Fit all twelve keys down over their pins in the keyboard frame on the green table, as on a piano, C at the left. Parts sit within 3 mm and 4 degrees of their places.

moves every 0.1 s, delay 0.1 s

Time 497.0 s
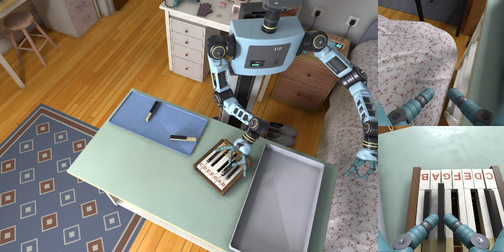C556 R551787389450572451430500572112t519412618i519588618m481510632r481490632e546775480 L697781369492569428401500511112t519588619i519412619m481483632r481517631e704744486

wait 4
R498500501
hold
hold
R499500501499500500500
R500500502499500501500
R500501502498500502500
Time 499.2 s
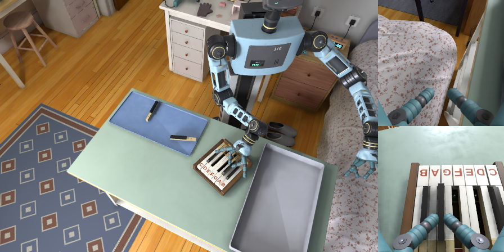C556 R551792389449570450430500571112t519412618i519588618m481510632r481490632e545776482 L697781369492569428401499511112t519588619i519412619m481483632r481517631e704744486

hold
hold
Rm500510500r500490500
Rm500509499r500491499
Rm500508498r500492498
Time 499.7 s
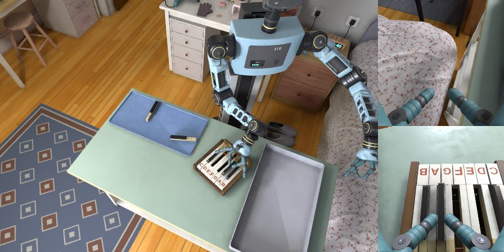C556 R551792389450571450430501571112t519412618i519588618m481513632r481487632e545776482 L697781369492569428401499511112t519588619i519412619m481483632r481517631e704744486

Rm500505499r500495499
Rm500501500r500499500
Rm500498501r500501501
hold
Rm500498500r500502500
hold
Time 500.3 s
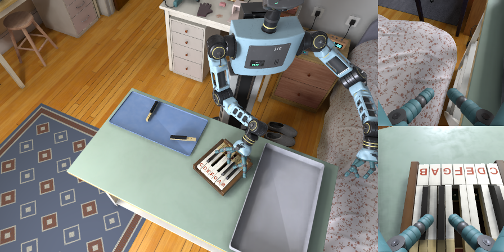C556 R551792389450571450430501571112t519412618i519588618m481517631r481482631e545776482 L697781369492569428401499511112t519588619i519412619m481483632r481517631e704744486

hold
R495496503500501500500
R491492507500503500500
R479489515500508500500
R468489524500513500500e499504512
R456491532500517500500e501505519
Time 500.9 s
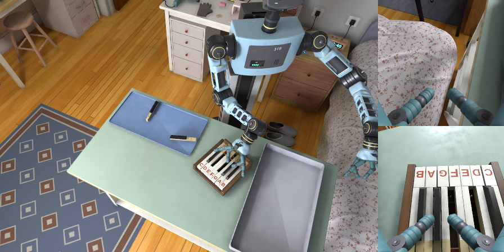C556 R549790391449571452432501573112t519412618i519588618m481517631r481483631e545776483 L697781369492569428401499511112t519588619i519412619m481483632r481517631e704744486

R448494539500521500500
R443497542501523500500e503504524
R441499543501524500500e505503524
R441500543501524500500
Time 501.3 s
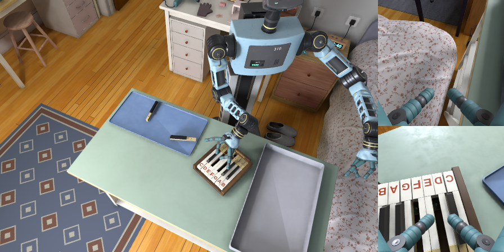C556 R533788402440571463448501586112t519412618i519588618m481517631r481483631e544778490 L697781369492569428401499511112t519588619i519412619m481483632r481517631e704744486

R441500544501524500500
R442500544501524500500
R441500544501524500500
R442502544500524500500e499501511
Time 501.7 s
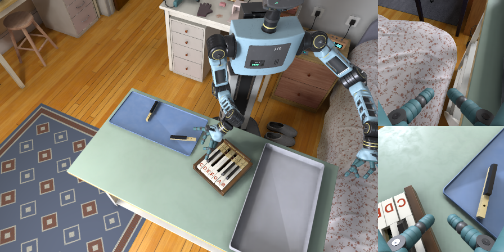C556 R514788416434572480472501596112t519412618i519588618m481517631r481483631e544779497 L697781369492569428401499511112t519588619i519412619m481483632r481517631e704744485

R443504543500523500500e503500509
R450509538500521500500
R458514532501517501500
R471516522501512501500
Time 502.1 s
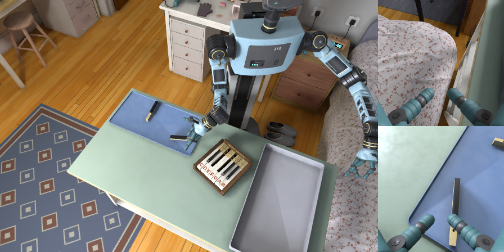C556 R496789429431573497497501600112t519412618i519588618m481517631r481483631e544779500 L697781369492569428401499511112t519588619i519412619m481483632r481517631e704744485

R482515514
R492511507500504500500
hold
hold
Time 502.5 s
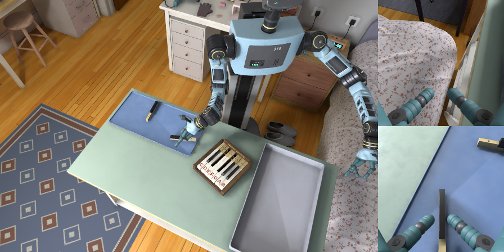C556 R488794435431572505508500600112t519412618i519588618m481517631r481483631e544779502 L697781369492569428401499511112t519588619i519412619m481483632r481517631e704744485

R499500501500500500500
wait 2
R500505501
R501510501
R501514501
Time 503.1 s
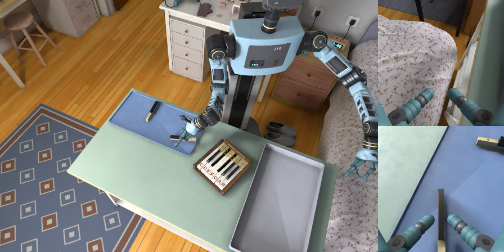C556 R488794435431572506508500600112t519412618i519588618m481517631r481483631e544779503 L697781369492569428401499511112t519588619i519412619m481483632r481517631e704744485

R500515500
R499512500
R499509501
R499505501
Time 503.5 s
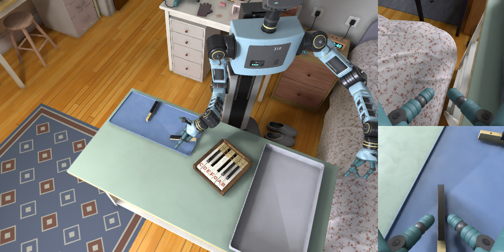C556 R489799435431572506509500600112t519412618i519588618m481517631r481483631e544779504 L697781369492569428401499511112t519588619i519412619m481483632r481517631e704744485

hold
hold
hold
Rm500492500r500507500
Rm500490499r500511499
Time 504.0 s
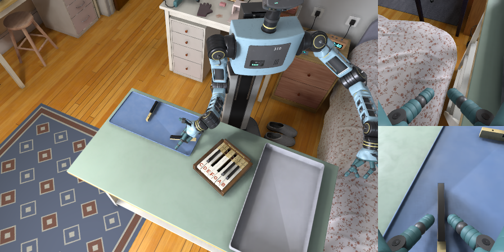C556 R489800435431572506508500600112t519412618i519588618m481516631r481483631e545779504 L697781369492569428401499511112t519588619i519412619m481483632r481517631e704744485

Rm500491499
Rm500493498r500508498
Rm500489497r500511497
Rm500485495r500515495
Rm500485494r500516493
Rm500483492r500518492
Rm500482492
hold
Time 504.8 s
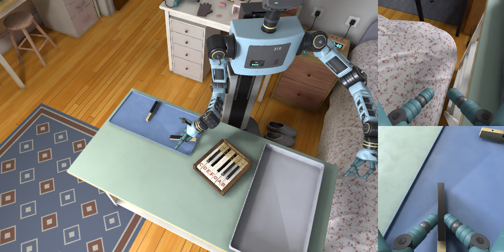C556 R489800435431572506508500600112t519412618i519588618m481511632r481490632e545779504 L697781369492569428401499511112t519588619i519412619m481483632r481517631e704744485

hold
R499495501
R500488500
R502474499500499500500e497501492
R506463495500497500500e497501487
R519460486500491500500e499500485
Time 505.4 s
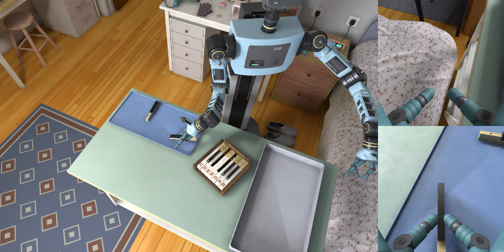C556 R489797435431572505508500600112t519412618i519588618m481510632r481490632e545779503 L697781369492569428401499511112t519588619i519412619m481483632r481517631e704744485

R532464476500485500500e503499484
R544474467500480500500e501499485
R549484463500478500500e500499487
R552492461500477500500e502499488
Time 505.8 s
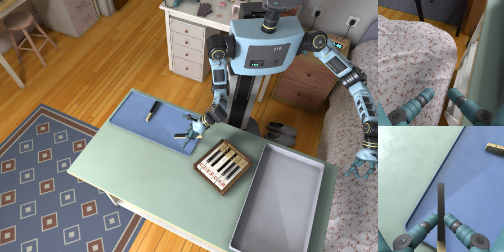C556 R498785428431572496495500600112t519412618i519588618m481510632r481490632e545779499 L697781369492569428401500511112t519588619i519412619m481483632r481517631e704744485

R552497460500476500500e503498488
R553499460500475499500e501498486
R553501459500475499500e501498485
R553501460499475499500e504497483
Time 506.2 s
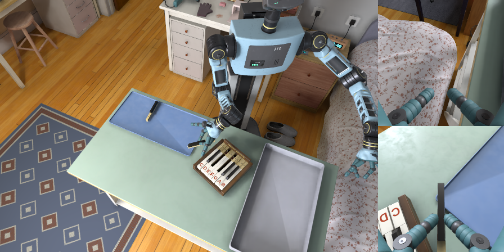C556 R515783415434572479469500595112t519412618i519588618m481510632r481490632e545778495 L697781369492569428401499511112t519588619i519412619m481483632r481517631e704744485

R553502460499476499500e502497481
R550503463499477499500e501496482
R546504468500479499500e502496483
R539507475500483499500e503496489
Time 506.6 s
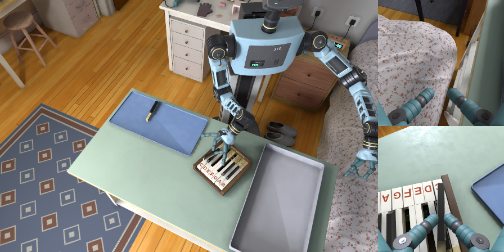C556 R532783402442572462445500584112t519412618i519588618m481510632r481490632e546778489 L697781369492569428401499511112t519588619i519412619m481483632r481517631e704744486

R531509482500486499500e504498493
R522510489
R513509495499494499500
R506506498
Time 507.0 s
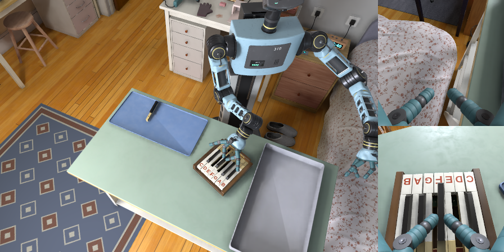C556 R544786394449572453432500573112t519412618i519588618m481510632r481490632e547777486 L697781369492569428401499511112t519588619i519412619m481483632r481517631e704744486

hold
hold
R499500501
hold
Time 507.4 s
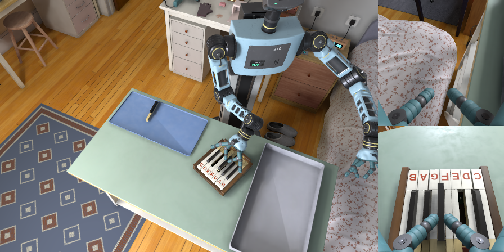C556 R546787393451572451430501572112t519412618i519588618m481510632r481490632e547777486 L697781369492569428401499511112t519588619i519412619m481483632r481517631e704744486

hold
R500501502
hold
R500502502499500501500
R500502502
R499503502498500502500
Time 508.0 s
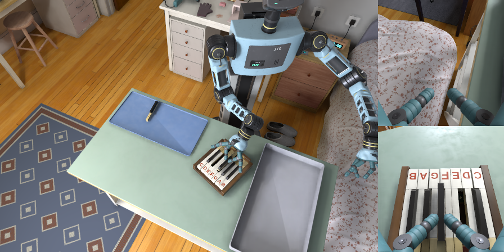C556 R546788394450571451430501572112t519412618i519588618m481510632r481490632e547777487 L697781369492569428401499511112t519588619i519412619m481483632r481517631e704744486

R499503502
R499503501
R499503501
R499504501
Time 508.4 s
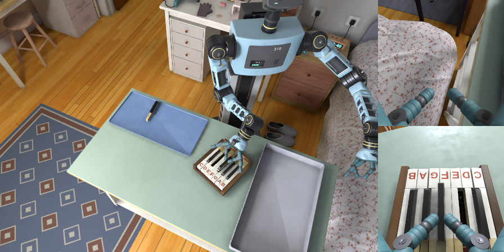C556 R546789394449570450430501572112t519412618i519588618m481510632r481490632e546777488 L697781369492569428401499511112t519588619i519412619m481483632r481517631e704744486

R499506501
R499507501501500499500
R499508501
hold
